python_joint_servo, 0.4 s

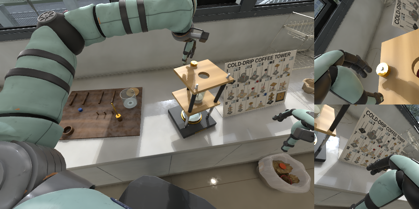R joints 64 85 -44 143 95 -99 107, 398 -227 1053, 0 1 -100, 100 0 0, 81, tips 13 -10 103, 18 89 104, 3 90 105. L joints 102 53 -74 94 99 -87 85, 578 95 1126, 0 -1 -100, -99 13 -1, 41, tips 13 -13 104, 20 -66 105, 5 -66 105. Torso joints 261. Base. Head 22 45. Camera 124 29 1383, 58 27 -77, 37 -93 -4
right.servo_j([1.121, 1.475, -0.774, 2.496, 1.662, -1.734, 1.864])
right.gripper.move(0.081)
right.move_thumb(0.013, -0.010, 0.103)
right.move_index(0.018, 0.089, 0.104)
right.move_middle(0.003, 0.090, 0.105)
left.servo_j([1.777, 0.933, -1.286, 1.642, 1.722, -1.520, 1.480])
left.gripper.move(0.041)
left.move_thumb(0.013, -0.013, 0.104)
left.move_index(0.020, -0.066, 0.105)
left.move_middle(0.005, -0.066, 0.105)
torso.move(0.261)
base.move(0.000, 0.000, 0.000)
head.move(0.386, 0.781)

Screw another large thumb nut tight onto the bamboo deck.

right.servo_j([1.121, 1.475, -0.774, 2.495, 1.661, -1.735, 1.864])
left.servo_j([1.795, 1.189, -1.365, 1.945, 1.759, -1.649, 1.848])
left.move_thumb(0.014, -0.012, 0.104)
